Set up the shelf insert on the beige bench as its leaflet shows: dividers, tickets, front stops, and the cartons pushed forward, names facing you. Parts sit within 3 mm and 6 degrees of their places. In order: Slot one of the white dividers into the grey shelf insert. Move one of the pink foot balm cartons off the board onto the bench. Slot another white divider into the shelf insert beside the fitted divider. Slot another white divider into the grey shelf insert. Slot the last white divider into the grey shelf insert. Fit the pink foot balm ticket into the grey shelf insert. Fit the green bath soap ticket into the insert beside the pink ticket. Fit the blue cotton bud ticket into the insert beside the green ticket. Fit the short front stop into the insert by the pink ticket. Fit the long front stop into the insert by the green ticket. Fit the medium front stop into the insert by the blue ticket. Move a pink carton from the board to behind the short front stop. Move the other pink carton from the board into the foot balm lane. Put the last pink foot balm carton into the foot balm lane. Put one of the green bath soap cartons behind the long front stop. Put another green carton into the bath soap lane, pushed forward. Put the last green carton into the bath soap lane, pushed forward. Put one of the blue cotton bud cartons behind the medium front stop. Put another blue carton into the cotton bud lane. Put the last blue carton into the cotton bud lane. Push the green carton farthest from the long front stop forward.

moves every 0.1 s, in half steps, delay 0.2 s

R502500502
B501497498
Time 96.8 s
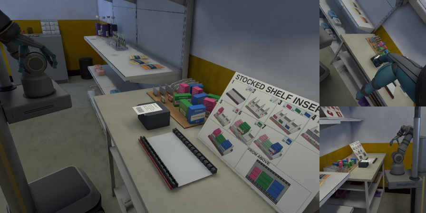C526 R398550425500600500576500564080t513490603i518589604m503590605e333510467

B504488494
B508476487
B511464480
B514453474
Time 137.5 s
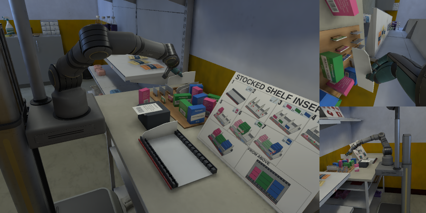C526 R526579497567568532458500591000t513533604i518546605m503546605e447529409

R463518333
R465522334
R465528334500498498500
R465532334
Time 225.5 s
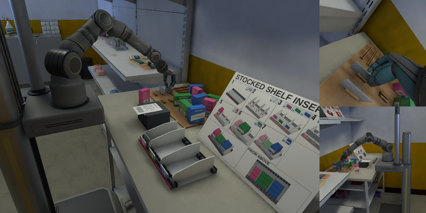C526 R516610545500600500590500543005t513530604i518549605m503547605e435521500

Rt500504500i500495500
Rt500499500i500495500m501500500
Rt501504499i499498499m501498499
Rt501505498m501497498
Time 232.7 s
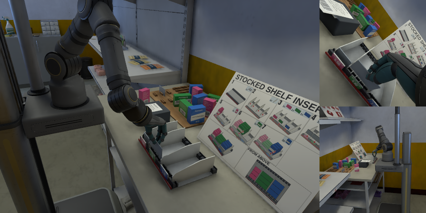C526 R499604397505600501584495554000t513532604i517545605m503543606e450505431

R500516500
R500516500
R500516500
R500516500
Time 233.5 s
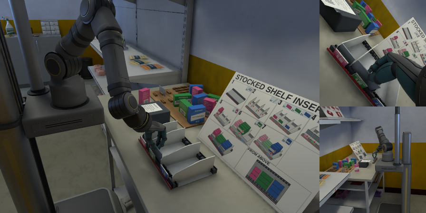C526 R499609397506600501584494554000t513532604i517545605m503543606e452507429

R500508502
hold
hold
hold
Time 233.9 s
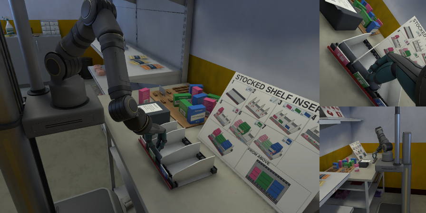C526 R499610397506600501584495554000t513532604i517545605m503543606e453508428

Rt499504500i500498500
R502500500t500501500i500499500m500499500
Rt500499500i500501500m500501500
Rm500502500
Rt500498500i500502500m500502500
Rt500497500i500503500m500503500
Rt500494500i500506500m500507500
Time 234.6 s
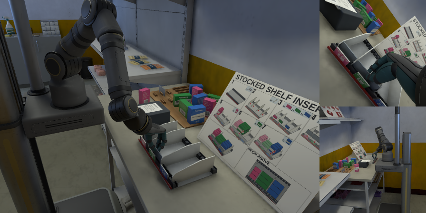C526 R499610397506600501584495554002t513531605i517546605m503544606e453508428

Rt500496500m500508500
Rt500498500m500506499
hold
R502496500
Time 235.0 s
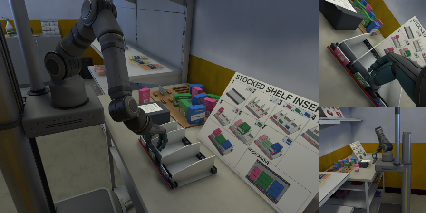C526 R499611397506600501584495554012t512526605i517551605m503551606e453508428

R502486500
R503470506
R504454527500500502500
R506444555497502508500
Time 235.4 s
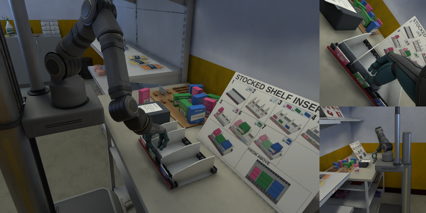C526 R499609397506600501584495554014t513526605i517552605m503553605e452507429

R509444594494502513500
R508448628492504517500
R509458651491504519500
R509466665491504519500
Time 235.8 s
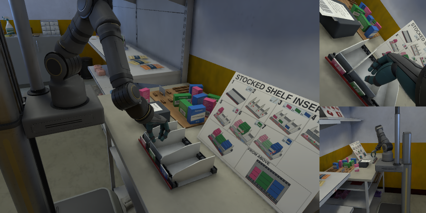C526 R500602406502600500584499554014t513526605i517552605m503553605e446500437

R509474669491504519500
R511478671492504517500
R511482671494504515500
R511484671494504513500
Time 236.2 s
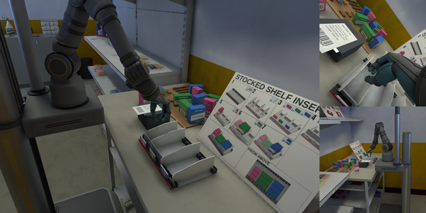C526 R501596431491599495585510551014t513526605i517552605m503553605e435493448

R511486671497504510500
R508488673497504508500
R508492673499506504500e490504555
R508494673e495508562
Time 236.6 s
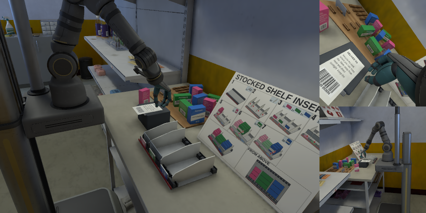C526 R502594457484598491585518549014t513526605i517552605m503553605e431491455

R508496673502506498500
R506498673503506494500
R506502673505506491500
R505504670506504489500
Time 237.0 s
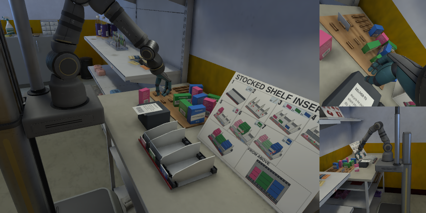C526 R504593483483598491586519547014t513526605i517552605m503553605e431493465

R505508670508504487500
R505512670508504485500
R505518666508504483500
R504526660508504483500
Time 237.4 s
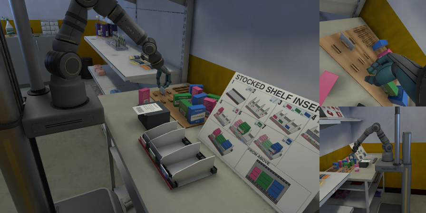C526 R505594513489599494588512545014t513526605i517552605m503553605e430498477

R503538638508504485500
R503546611508504487500
R502540571
hold
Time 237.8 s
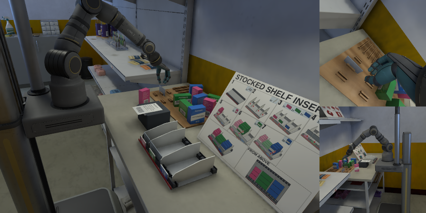C526 R506598534496600498590504544014t513526605i517552605m503553605e428507492

hold
R500502500502500498500
hold
hold
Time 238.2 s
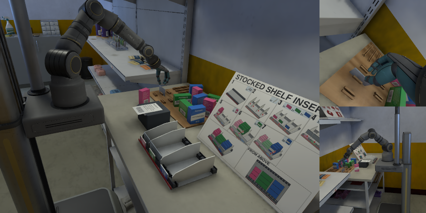C526 R506603541499600499590501543014t513526605i517552605m503553605e428511495

hold
R502512498
R503526496
R503538496
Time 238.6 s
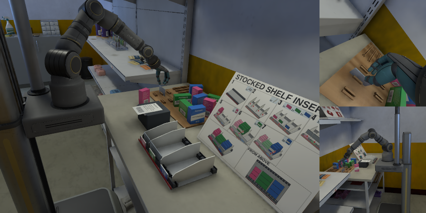C526 R506603541500600500590500543014t513526605i517552605m503553605e428510495

R503540496t500504500i500498500m500498500
R502532498t500506500i500496500m500496500
R502520498500500498500i500495500m500496500
Rt500505500i500495500m500495500
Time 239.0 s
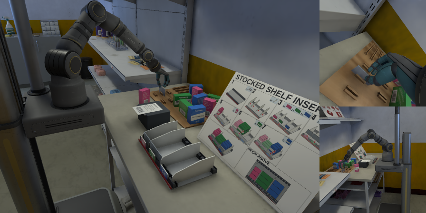C526 R506609540500600500590500543010t513529605i517551605m503551605e430513496

R500504498t500505500i500495500m500495500
Rt500505500i500495500m500495500
Rt500501500i500498500m500495500
Rt500504499i500498499m500500499
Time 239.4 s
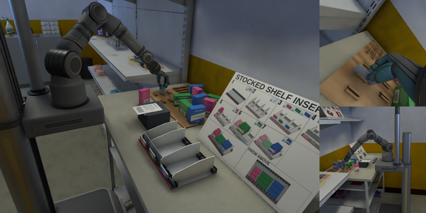C526 R506610540500600500590500543001t513533605i517546606m503546605e431513497

Rt501507497i500497498m500500499
hold
Rt501508498i500495499m500497500
R500496498t500506498m500497499
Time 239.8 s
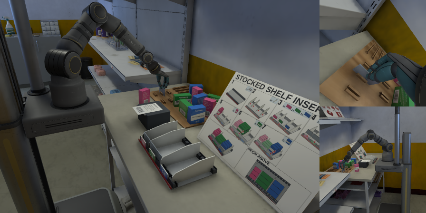C526 R506610540500600500590500543000t513534605i518546605m503547605e431513497

R500490498
R500484498
R502476500
R501466496
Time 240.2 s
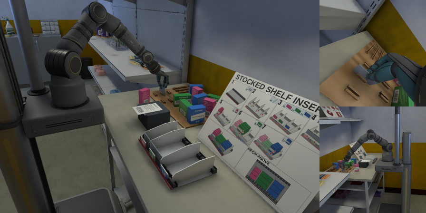C526 R506609540501600500590500543000t513533605i518545606m503546605e430513496

R501450480
R502434456
R503428420
R504430385
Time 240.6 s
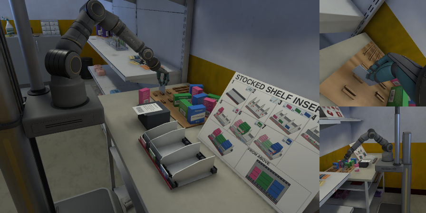C526 R506603538501600500590499543000t513533605i518545606m503546605e428509494

R506440357
R504450341500500502500
R505458335
R503466333
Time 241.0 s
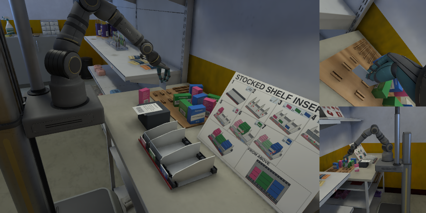C526 R507593519501600500590499543000t513533605i518545606m503546605e428498478

R503470331
R503476331
R505478329
R506482329
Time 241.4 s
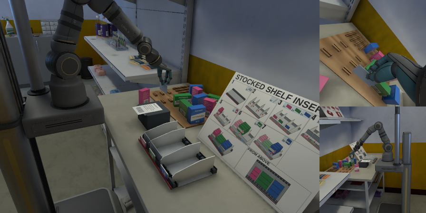C526 R507588494500600501590500543000t513533605i518545606m503546605e428491459

R506486327
R504490329
R504492329
R504494329e513502480
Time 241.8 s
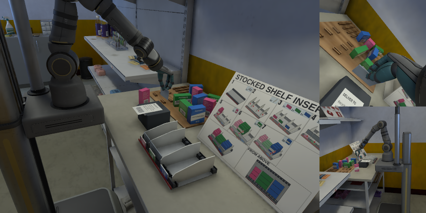C526 R508585468500600501590500543000t513533605i518545606m503546605e424489450

R504496329
R506498329
R504502329
R504504329
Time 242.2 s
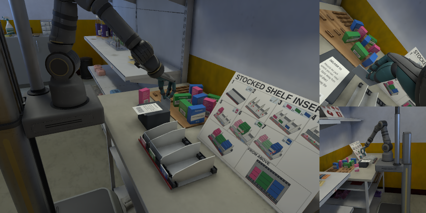C526 R508584442500600501590500543000t513533605i518545606m503546605e427490447

R504508329
R503512331
R503518331
R503524333
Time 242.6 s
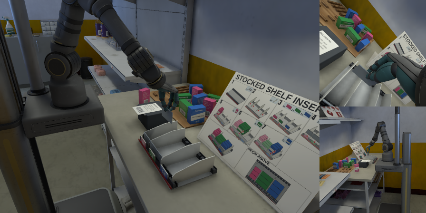C526 R509585415500600501590500543000t513533605i518545606m503546605e437494441

R502532337
R501542347
R502556371
R500564401
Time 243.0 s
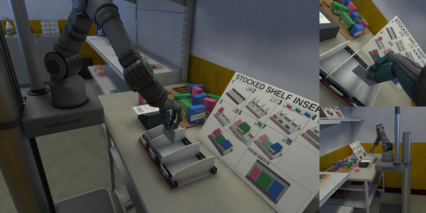C526 R509589390500600501590500543000t513533605i518545606m503546605e448503430

R500552439
hold
R501512490
hold
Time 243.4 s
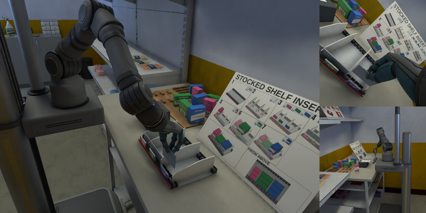C526 R509598377500600501590500543000t513533605i518545606m503546605e453512421

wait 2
R500500502
R495502503497502494500
R491504507494504485500
R491508507494504485500
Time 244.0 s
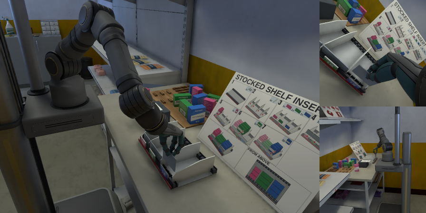C526 R509598377500600500590500543000t513533605i518545606m503546605e453512421

R495510505
R497512504
R499508506
R499508504504500501500
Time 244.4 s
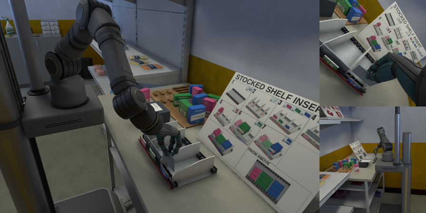C526 R508600377507600497591495541000t513533605i518545606m503546605e451510421

R500508500510500503500
R503510494515500506500
R503512494
R503514496
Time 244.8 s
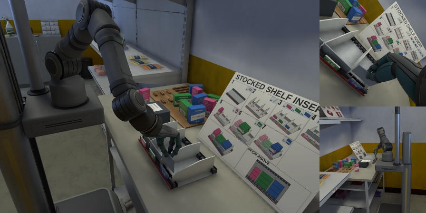C526 R508601378506600500591494541000t513533605i518545606m503546605e452512420

R502514498
R502514500
R502516500t501507498i499495498
R502516500
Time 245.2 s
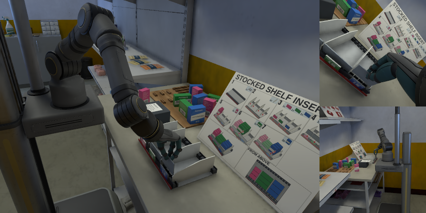C526 R508603377504600504591494541000t513533605i518545606m503546605e453514418

R500516500
R500516500
R500516500
R500516500
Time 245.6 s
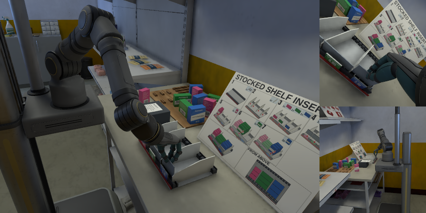C526 R508606377504600504591494541000t513533605i517545606m503546605e453515417

R500514500
R500514502
R502514502
R502514502
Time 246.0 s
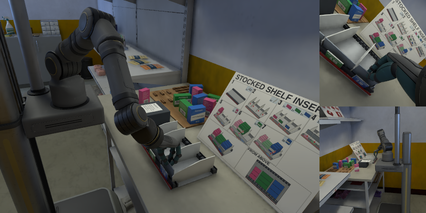C526 R508608377504600504591494541000t513533605i517545606m503546605e454517417

hold
hold
R500502502
hold
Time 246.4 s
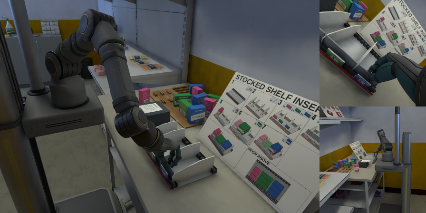C526 R508610377504600504591494541000t513533605i517545606m503546605e454518416

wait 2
R502500500t501504499i500497499m500499500
Rt500501500i500499500
Rt500499500i500501500m500501500
Rt500499500i500501500m500502500
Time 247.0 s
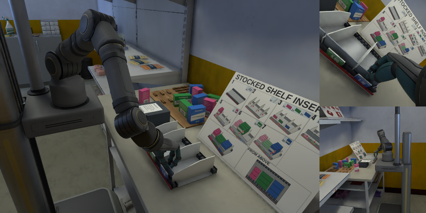C526 R508610377504600504591494541000t513533605i517545606m503546605e454518416

Rt500498500i500502500m500503500
R502500502t500497500i500503500m500503500
Rt500493500i500507500m500506500e505504505
Rt500495500m500504500
hold
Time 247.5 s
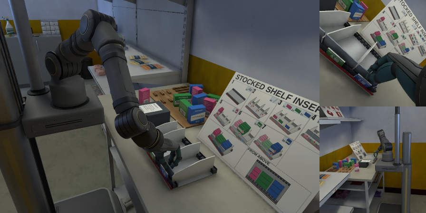C526 R508610377504600504591494541005t512530605i517548606m503549605e454518416

hold
hold
hold
hold
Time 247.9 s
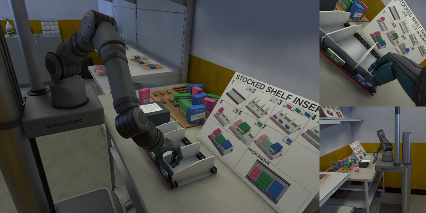C526 R509610377504600504591494541014t512526605i517553606m503552605e455518417

hold
R502496500
R502484500
R507470509
R516456530498498500500
R531450557496494499500t500498500i500501500m501502500
R546448589492488499500t500493500i500507500m501508500
